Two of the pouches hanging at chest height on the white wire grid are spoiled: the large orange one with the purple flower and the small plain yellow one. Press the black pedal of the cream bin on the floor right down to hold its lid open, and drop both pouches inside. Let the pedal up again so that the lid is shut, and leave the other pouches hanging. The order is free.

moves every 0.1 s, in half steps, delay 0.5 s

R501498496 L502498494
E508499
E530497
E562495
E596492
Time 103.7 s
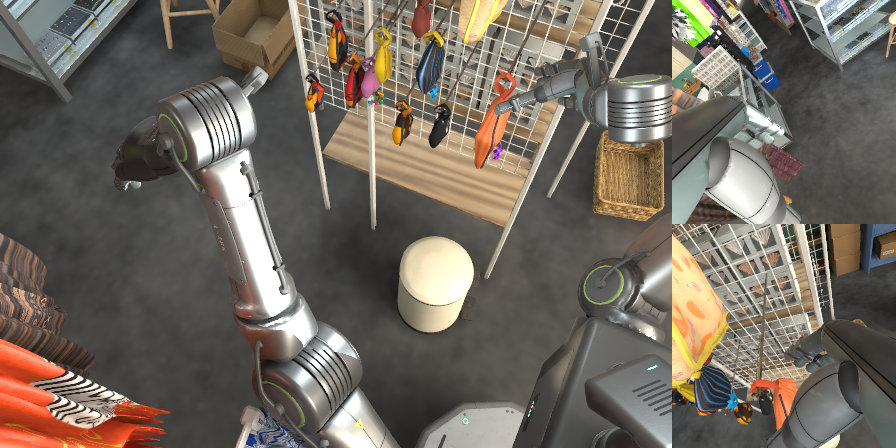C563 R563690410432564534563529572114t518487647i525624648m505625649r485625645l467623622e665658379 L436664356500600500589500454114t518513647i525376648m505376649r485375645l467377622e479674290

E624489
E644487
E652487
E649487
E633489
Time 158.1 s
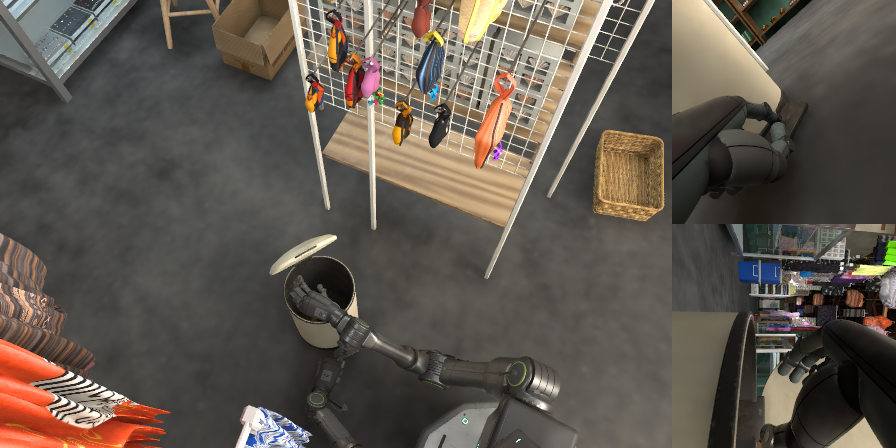C563 R444948423478542588407463495065t517515648i525597649m505597649r485598645l467600630e546980359 L460999377503596529473529408000t539407613i534369644m506452576r489455570l474455565e492964279

R508358467513510499500 Li499519505
R509356472513510499500
R510356478511512498500
R510354482511512498500
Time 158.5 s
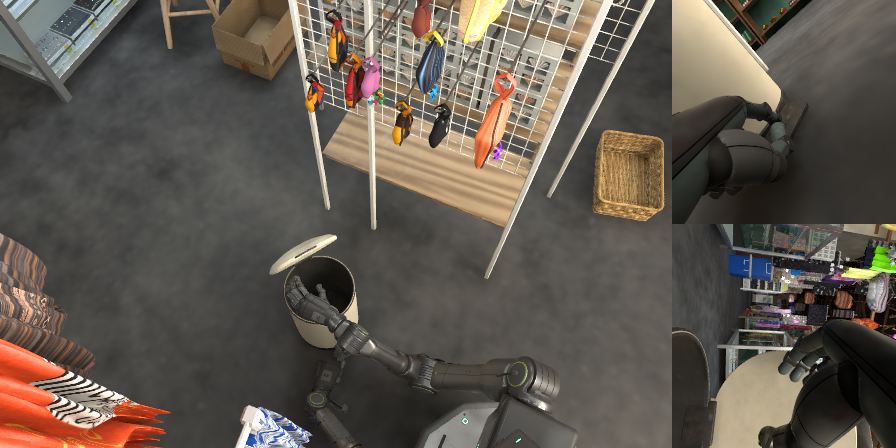C563 R444929416480536591408462495066t517514648i525597649m505597649r485598645l467601630e538975356 L460999377503596529473529408000t539407613i534369644m506452576r489455570l474455565e492964279

R511354488511512498500
R513354492509514497500
R515354496509514497500
R517354497508514496500
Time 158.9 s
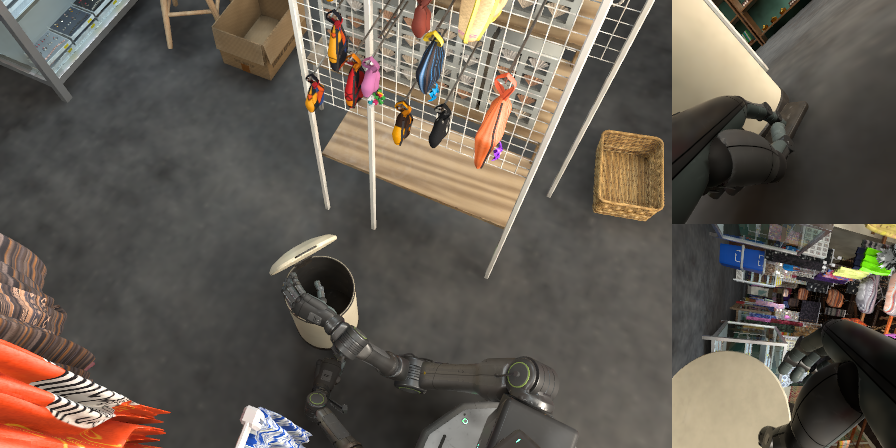C563 R446904411486529595407463497066t517514648i525597649m505597649r485598645l467601630e523962355 L460999377503596529473529408000t539407613i534369644m506452576r489455570l474455565e492964279

R520354499508514496500
R522354500508516496500
R526354501506516494500
R529356500506516494500
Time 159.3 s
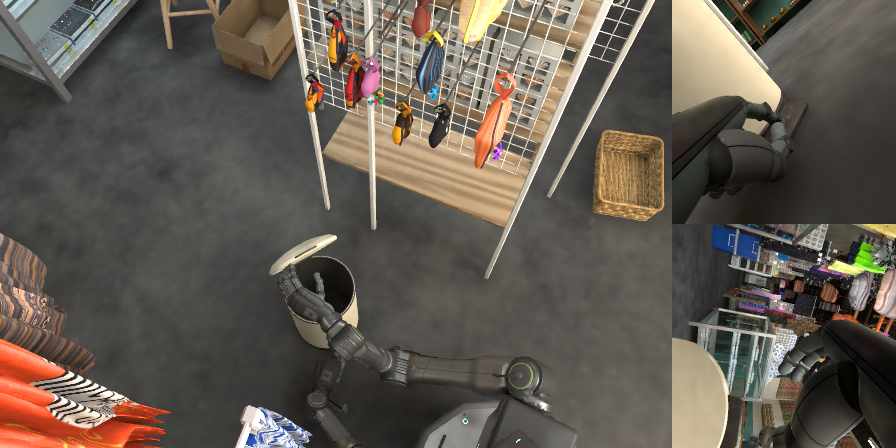C563 R448881409493524597406465502066t517514648i525597649m505597649r485598645l467601630e512946359 L460999377503596529473529408000t539407613i534369644m506452576r489455570l474455565e492964279

R533356501503516495500
R536356500503516495500
R539356500502514494500
R544358499502514494500
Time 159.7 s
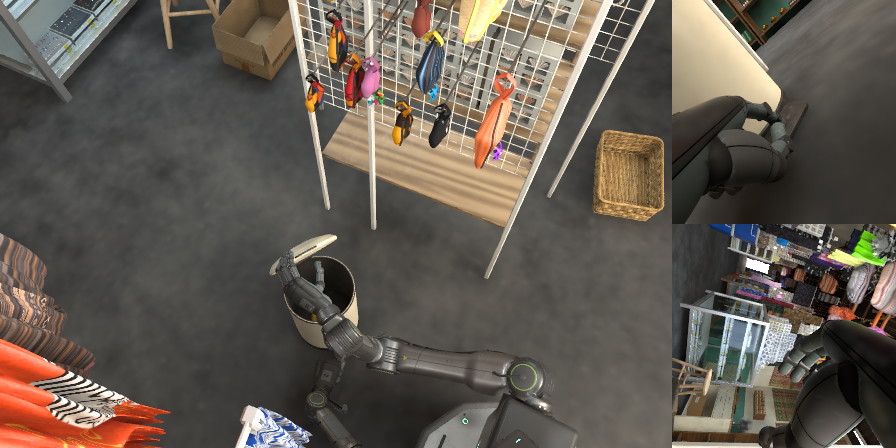C563 R451858409501520598406467508066t517514648i525597649m505597649r485598645l467601630e503926364 L460999377503596529473529408000t539407613i534369644m506452576r489455570l474455565e492964279

R549360499500514493500
R553362497500514493500
R555364496500514493500 Li499519506
R560366497500514493500
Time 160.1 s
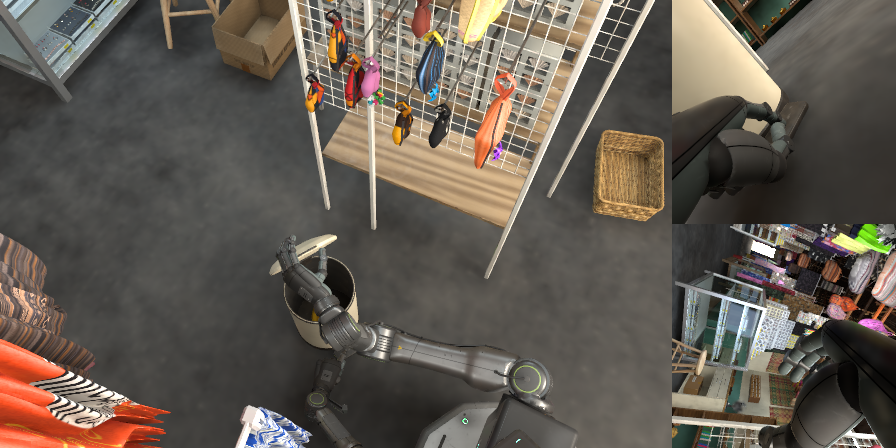C563 R457835409511518598406470516066t517514648i525597649m505597649r485598645l467601630e499904368 L460999377503596529473529408000t539407613i534369644m506452576r489455570l474455565e492964279

R563368496498514492500
R568368495498512492500 Li499518505
R572370493498512492500 Li499517505
R575372493498510492500
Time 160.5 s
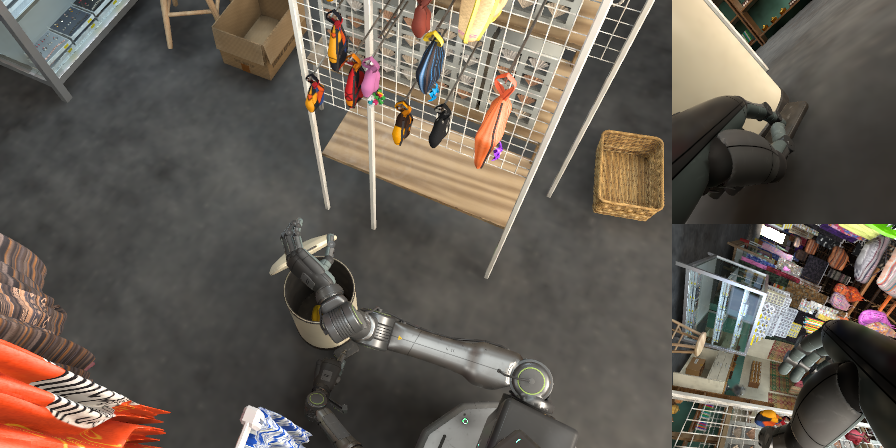C563 R464813409520517597406474524066t517514648i525597649m505597649r485598645l467601630e498881370 L460999377503596529473529408000t539407613i534369644m506452576r489455570l474455565e492964279

R578376492498510492500
R583378491498510492500 Li499518505
R586382490498508492500 Li499518504
R592384489497508491500
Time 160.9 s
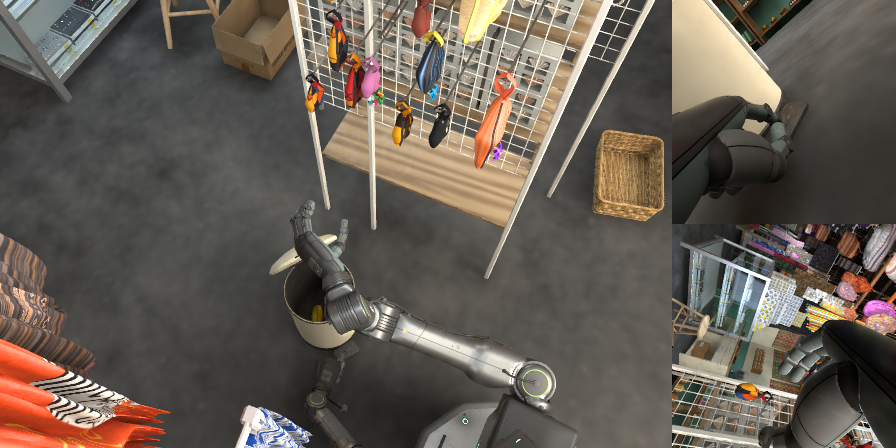C563 R475792409528517594407479531066t517514648i525597649m505597649r485598645l467601630e502859369 L460999377503596529473529408000t539407613i534369645m506452576r489455570l474455565e492964279

R594388489497506491500
R598390487498506492500
R601392486498506492500
R604396485498506492500
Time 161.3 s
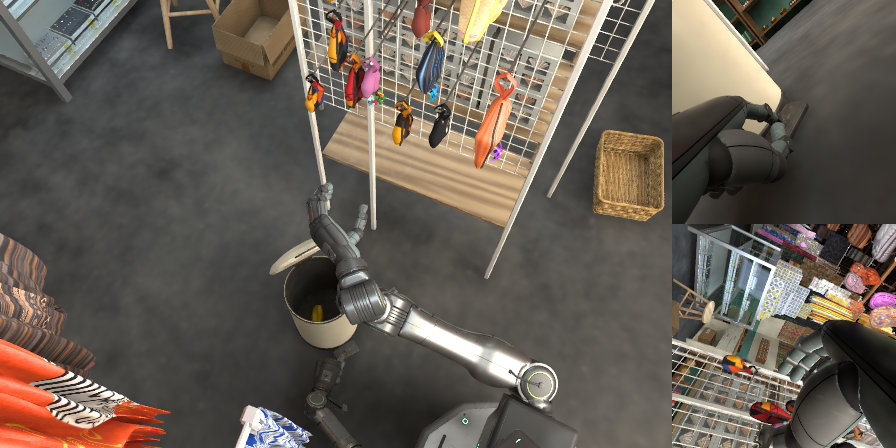C563 R487772407534517592409483537066t517514648i525597649m505597649r485598645l467601630e509839367 L460999377503596529473529408000t539407613i534369645m506452576r489455570l474455565e492964279

R607398485498504492500
R609402484500504493500
R610404483501502491500
R613406482503502492500 Li499518505
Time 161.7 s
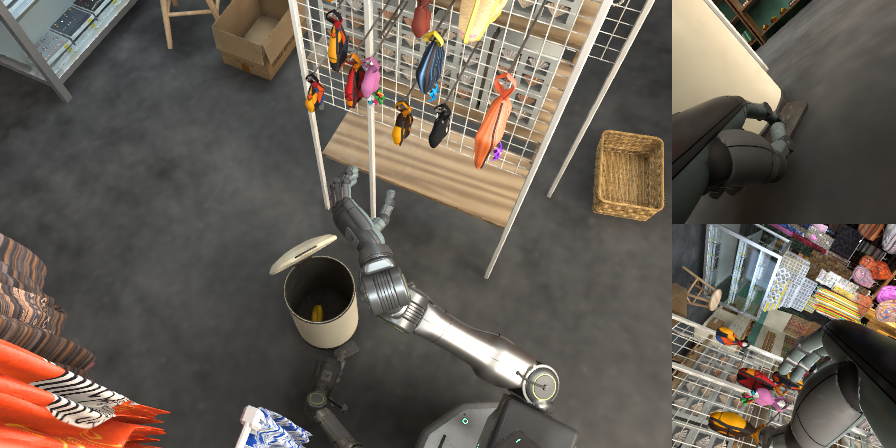C563 R502755405539517591409489541066t517514648i525597649m505597649r485598645l467601630e519821363 L460999377503596529473529408000t539407613i534369644m506452576r489455570l474455565e492964279

R613410482504500491500
R610418483504500493500
R602426484506500492500
R585438485504498493500
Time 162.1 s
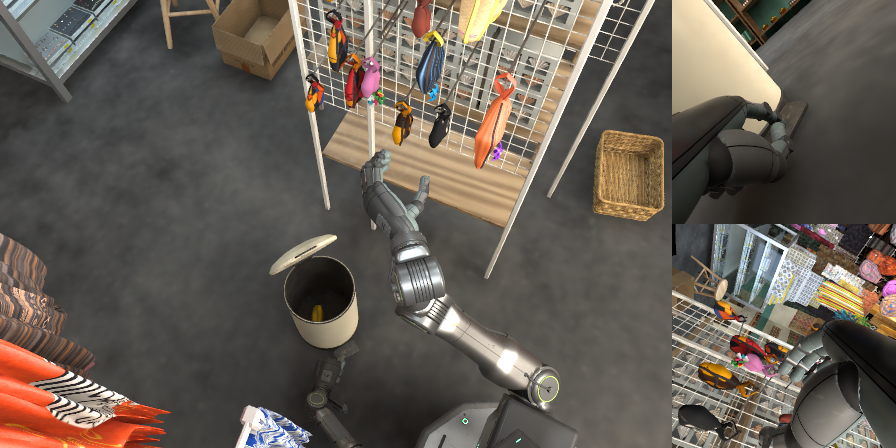C563 R519739403542516589410494544066t517514648i525597649m505597649r485598645l467601630e532805357 L460999377503596529473529408000t539407613i534369644m506452576r489455570l474455565e492964279

R568452488503498495500
R544470491
hold
R507494497501500498500
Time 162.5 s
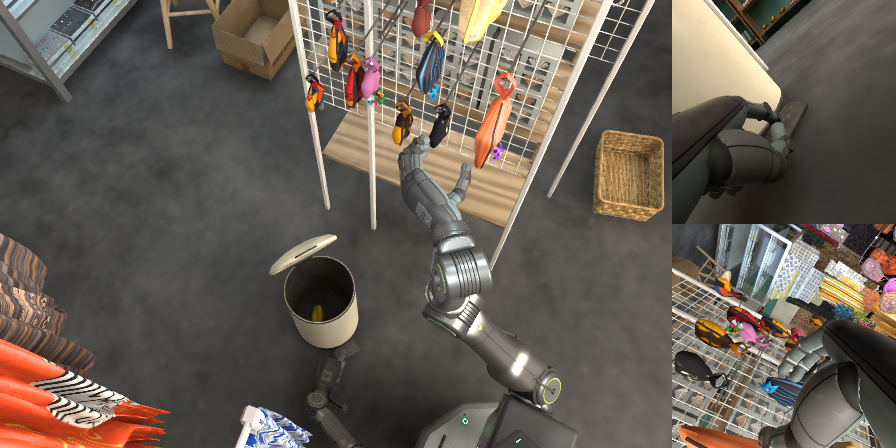C563 R537725401544513589410497544066t517514648i525597649m505597649r485598645l467601630e546793351 L460999377503596529473528408000t539407613i534369644m506452576r489455570l474455565e492964279

Li499519506
hold
hold
R508498513
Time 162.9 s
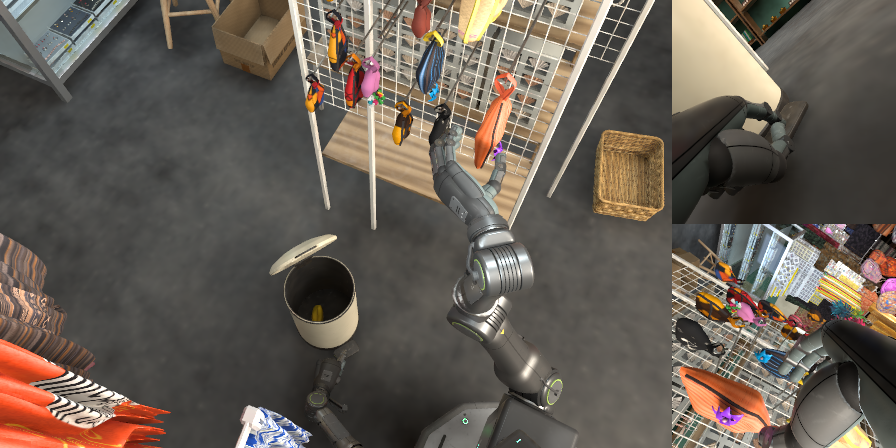C563 R548717399543511590410499544066t517514648i525597649m505597649r485598645l467601630e554788347 L460999377503596529473528408000t539407613i534369644m506452576r489455570l474455565e492964280

R515500532 Li499518505
R528500555
R535502569
R538502576503500499500
R539502574 Li499517504
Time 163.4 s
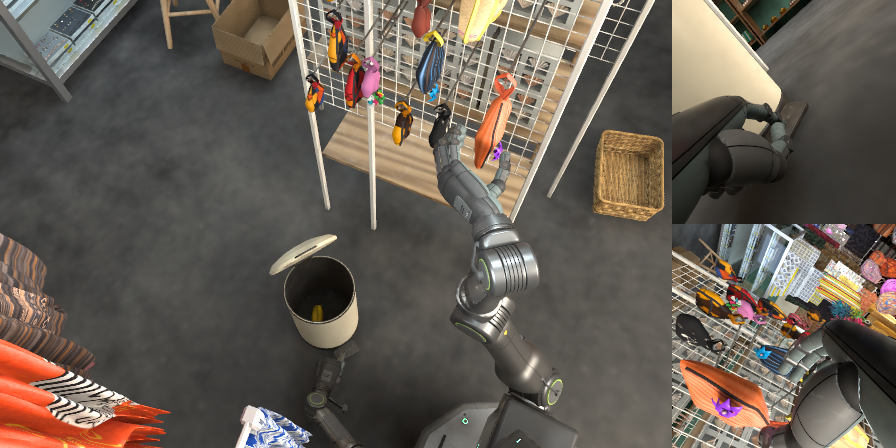C563 R548717399543510590410499544066t517514648i525597649m505597649r485598645l467601630e554788347 L460999377503596529473529408000t539407613i534369645m506452576r489455570l474455565e492964279

R535502569
R532504563 Li499518504
R527502549
R520500535
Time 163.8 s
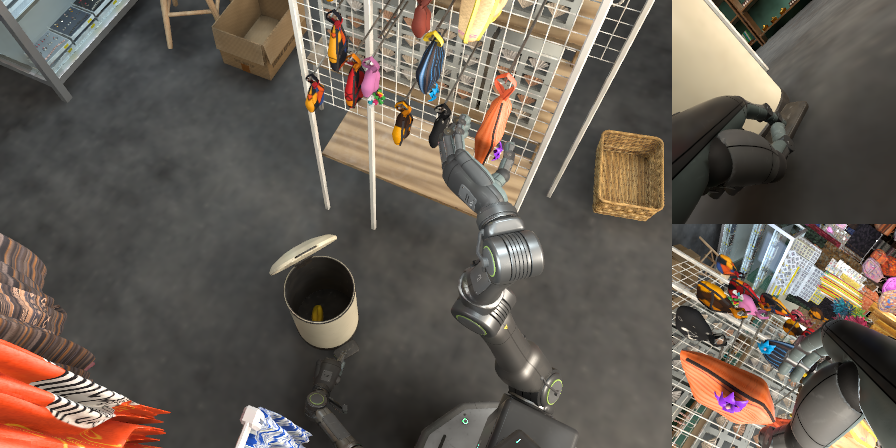C563 R552717407543510590410499544066t517514648i525597649m505597649r485598645l467601630e556789354 L460999377503596529473529408000t539407613i534369645m506452576r489455570l474455565e492964279

R511500519 Li499518505
R506500509500502500500
hold
hold
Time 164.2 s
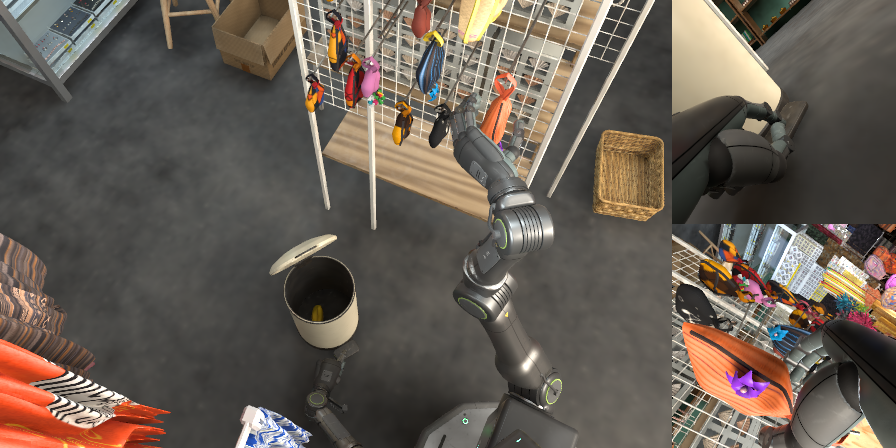C563 R558718418543509590410499544066t517514648i525597649m505597649r485598645l467601630e558790362 L460999377503596529473529408000t539407613i534369644m506452576r489455570l474455565e492964279

R499498497
hold
Li499519506
R499498497t500505500i500496500m500497500r500497500l500497500
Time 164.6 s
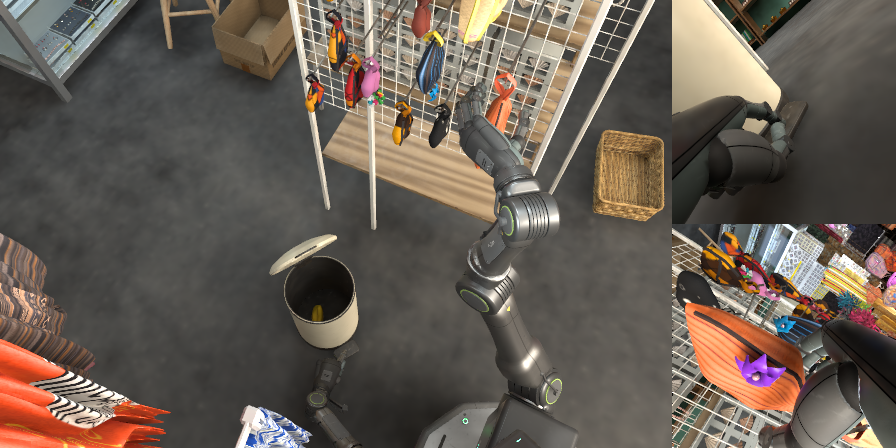C563 R560718422544509589410499544066t517514648i525597649m505597649r485598645l467601630e559790364 L460999377503596529473528408000t539407613i534369644m506452576r489455570l474455565e492964279

Rt500507500i500495500m500495500r500495500l500496500
Ri500495500m500495500r500495500l500496500
Rt500504500i500495500m500495500r500495500l500496500
Rt500504500i500495500m500495500r500495500l500496500
Ri500495500m500495500r500495500l500496500
Rt500504500i500495500m500495500r500495500l500496500 Li499519505
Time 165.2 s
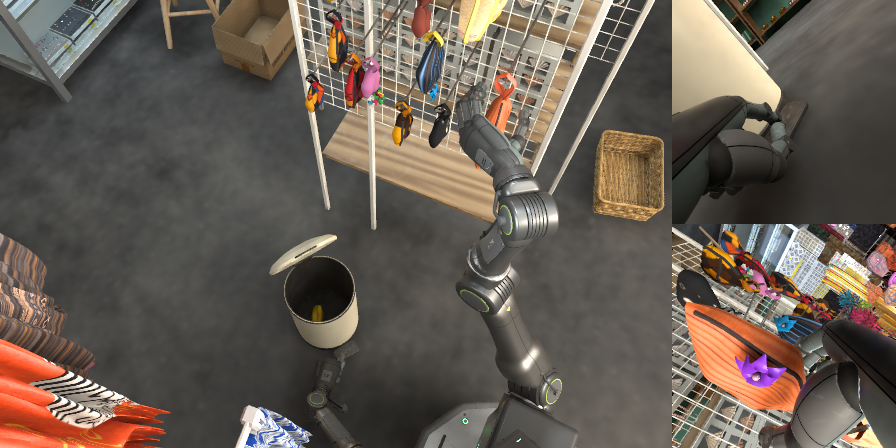C563 R560718422544509589410499544061t517516648i525595649m505596649r486597645l467599630e559790364 L460999377503596529473529408000t539407613i534369645m506452576r489455570l474455565e492964279

Rt500504500i500495500m500495500r500494500l500496500
Rt500504500i500495500m500495500r500494500l500496500
Rt500504500i500495500m499495500r500494500l500495500
Rt500504500i500495500m499495500r500494500l500495500
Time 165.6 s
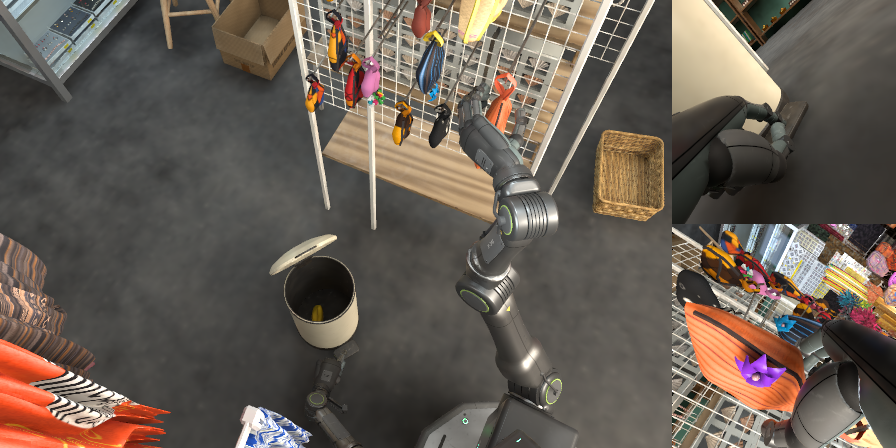C563 R560718422544509589410499544049t518522648i525589649m505589649r486590645l467593630e559790364 L460999377503596529473529408000t539407613i534369645m506452576r489455570l474455565e492964279

Rt500504500i500495500m500495500r500494500l500495500 Li499519504
Rt500505500i500495500m500495500r500494500l500495500
Rt500505500i500495500m500495500r500494500l500495500
Rt500505500i500495500m500495500r500494500l500495500
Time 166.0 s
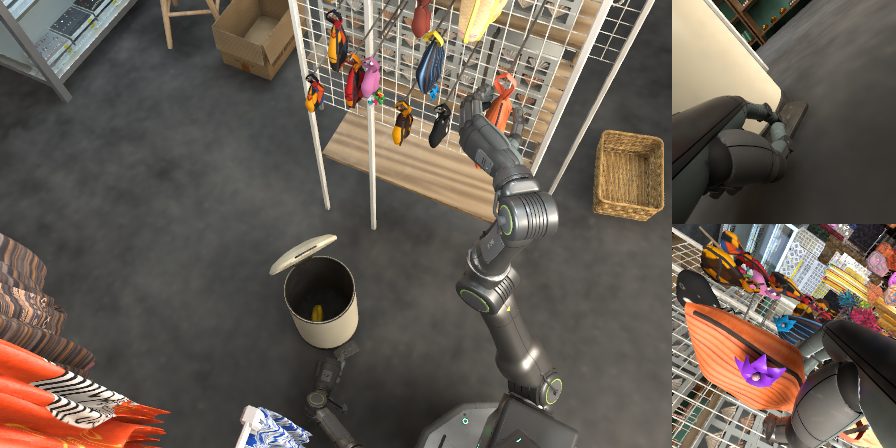C563 R560718422544509589410499544039t518526648i525583649m505583649r486584645l467589630e559790364 L460999377503596529473529408000t539407613i534369645m506452576r489455570l474455565e492964279

Rt500505500i500495500m500495500r500494500l500495500
Rt500500499i499500500m500495500r500494500l500494500
Ri500501500m500495500r500494500l500494500 Li499519505
Rt501509498i500495499m500499499r500498500l500493500
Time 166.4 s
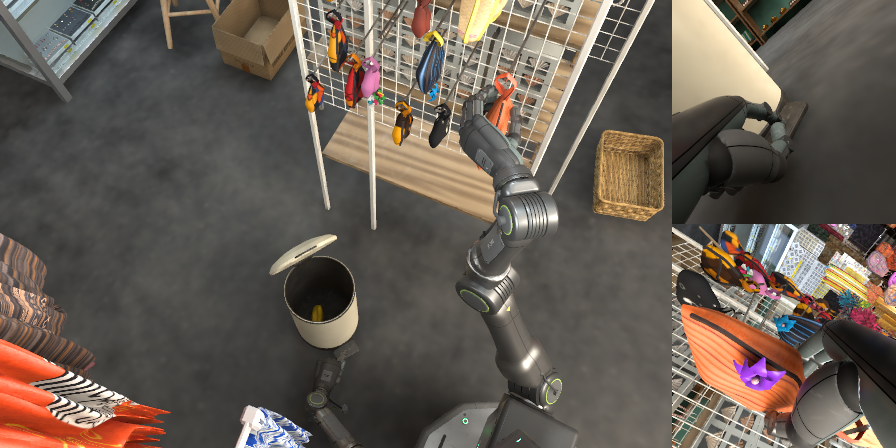C563 R560718422544509589410499544028t518531648i525577649m505577649r486576645l467582630e559790364 L460999377503596529473529408000t539407613i534369644m506452576r489455570l474455565e492964279

Rt501517497i500491498m500499499
Rt502521495i499489497m500497498r500500499
Rm501495498r500498499 Li498519506
Ri499488496m501494497r500496498l500499500
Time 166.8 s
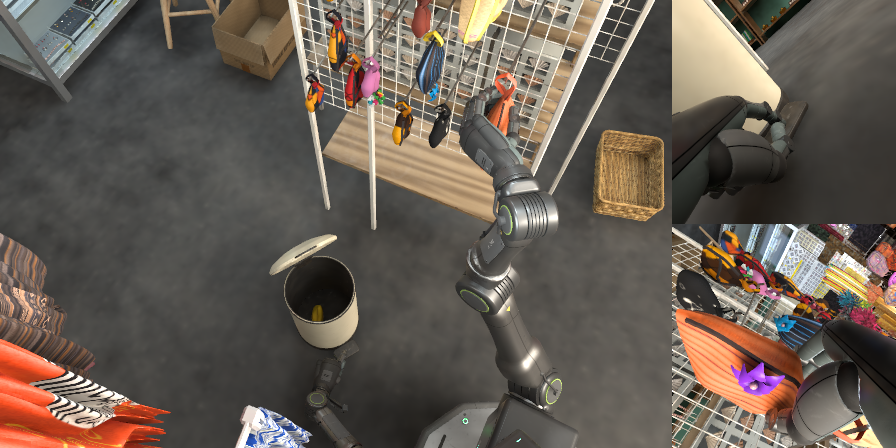C563 R560718422544509589410499544021t518533648i525573650m505571650r486567645l467574630e559790364 L460999377503596529473528408000t539407613i534369644m506452576r489455570l474455565e492964280

hold
Li499519505
hold
hold
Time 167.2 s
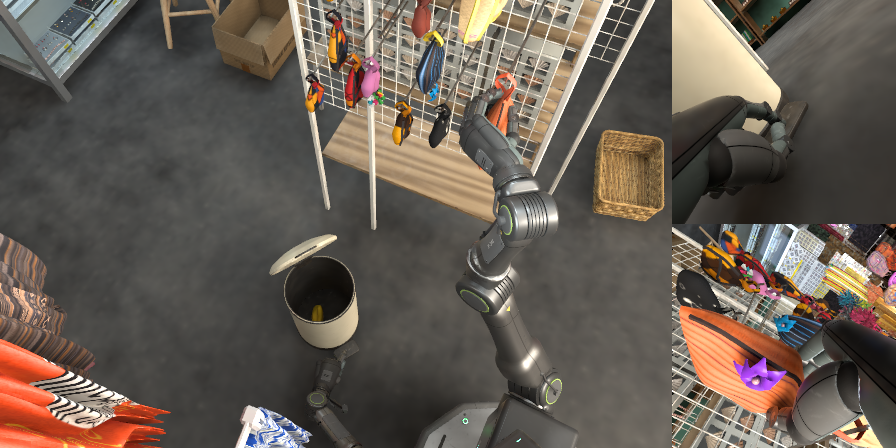C563 R560718422544509589410499544017t518537648i525573650m504571649r485567645l467569630e559790364 L460999377503596529473528408000t539407613i534369644m506452576r489455570l474455565e492964280

R499492494
R498486492 Li499519505
R494478484
R489474473
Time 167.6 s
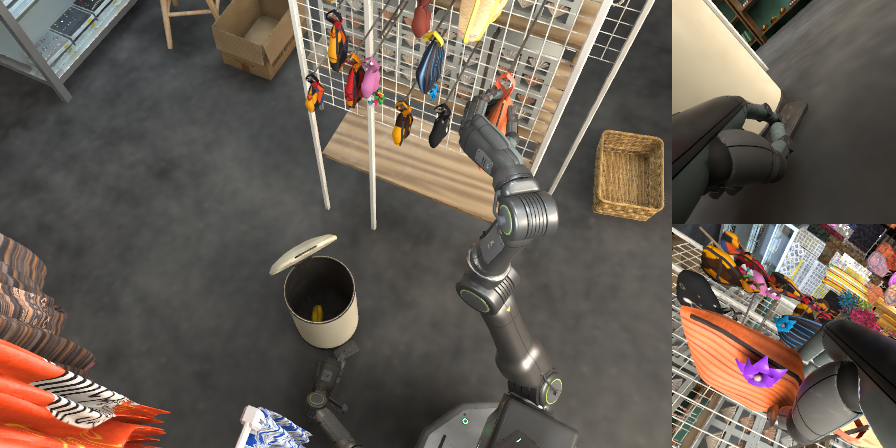C563 R559718422544509589410499544014t518538648i524570649m505570648r485566645l467568630e559790363 L460999377503596529473529408000t539407613i534369645m506452576r489455570l474455565e492964279

R481480461
R472488448
R452506439
R433526438498500499500t500515496m500498500
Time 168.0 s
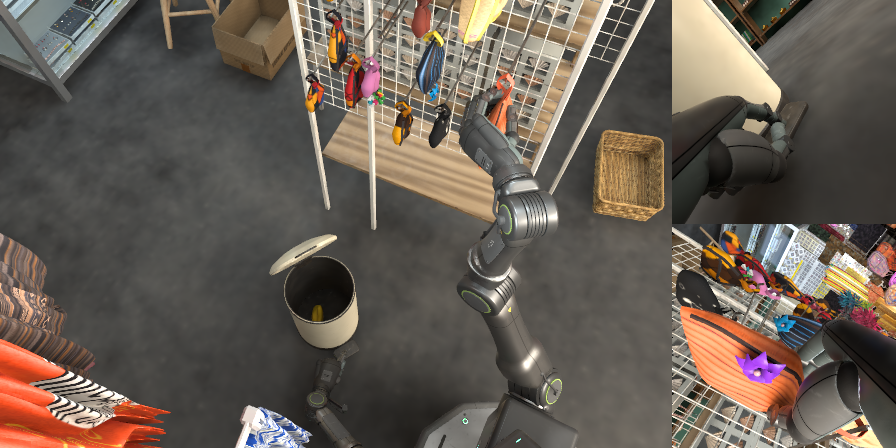C563 R559717422544509589410499545012t518539648i524570649m505569648r485566644l467568630e561789361 L460999377503596529473529408000t539407613i534370645m506452576r489455570l474455565e492964279

R411552457498502499500
R396572478499504497500
R390586498
R389594507502504497500 Li499518504
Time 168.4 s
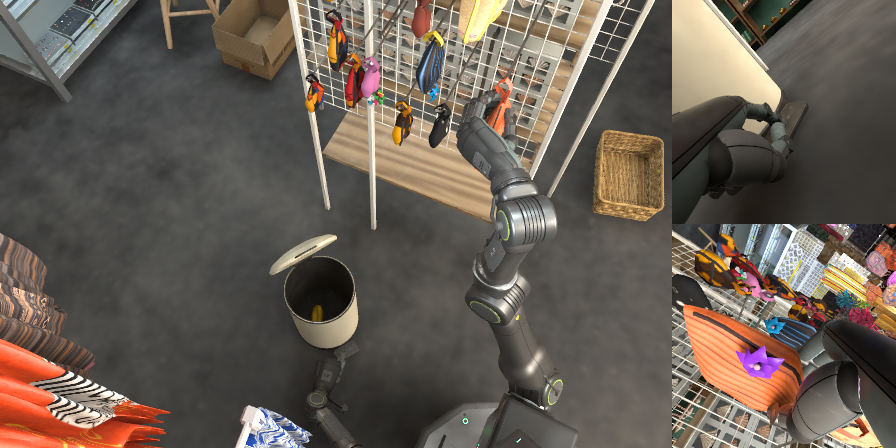C563 R556714416544509589410499545011t519540647i524569649m505568648r485565644l467568630e561787355 L460999377503596529473529408000t539407613i534369645m506452576r489455570l474455565e492964279

R391596508502504497500
R393600508504504498500
R397604506504502498500
R401608503505500496500t499515495i500489497m500497499l500498500
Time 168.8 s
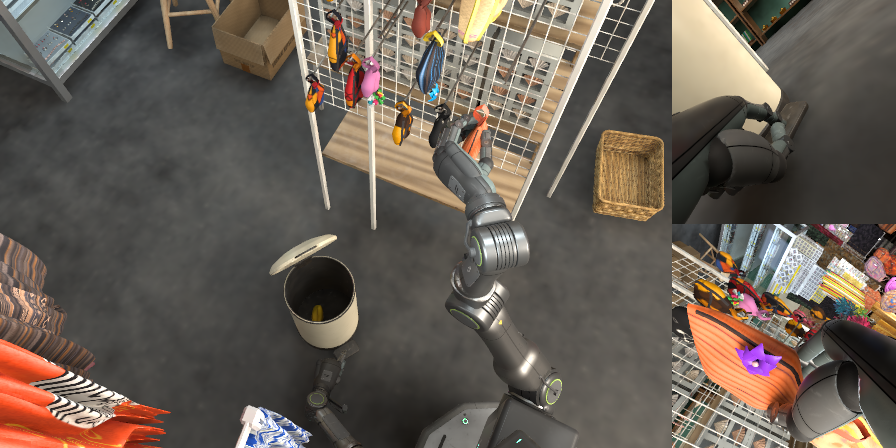C563 R543722409545509589411500545010t519541648i524569649m505568648r485565644l467568630e545796358 L460999377503596529473529408000t539407613i534369645m506452576r489455570l474455565e492964279

R404610503505498496500 Li499519505
R408612501505496496500
R412616501505496496500
R416618499505494496500
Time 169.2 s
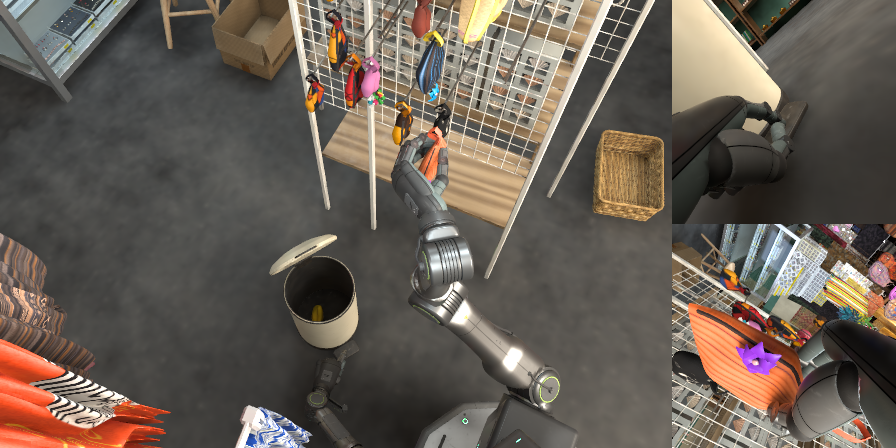C563 R525737411546506588411500546010t519541648i524569649m505568648r485565644l467568630e529812365 L460999377503596529473529408000t539407613i534369644m506452576r489455570l474455565e492964279

R419622499505494496500
R425622497503494495500
R427626497503492495500 Li499519506
R432626497503492495500
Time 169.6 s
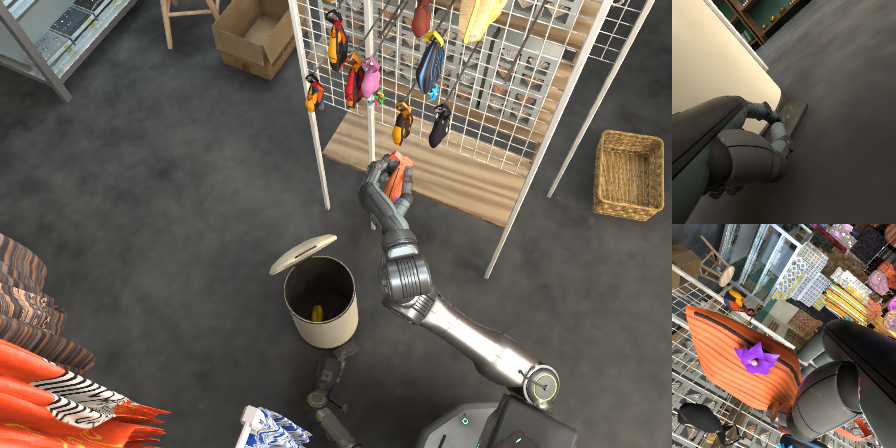C563 R510754411545502589411500545009t518541648i525568649m505567648r485565644l467566630e516830370 L460999377503596529473529408000t539407613i534369644m506452576r489455570l474455565e492964279

R433630496503490495500
R437630494502490494500
R441632494502490494500
R444632494500490493500 Li499519505
